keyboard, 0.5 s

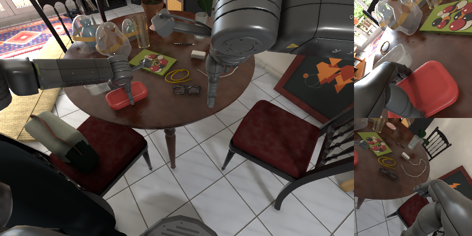R 82 281 311, 0 100 0, 22 0 98, 96, tips 15 -12 123, 21 106 124, 4 106 125, -13 107 122, -28 104 102. L -225 528 532, 0 100 0, 54 0 -84, 96, tips 15 11 123, 21 -99 125, 4 -100 125, -13 -99 121, -28 -95 107. Camera 1327, -1 80 60, 100 2 0

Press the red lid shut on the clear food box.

L> a59 r59 w42 x15 ring 1 -1 -1
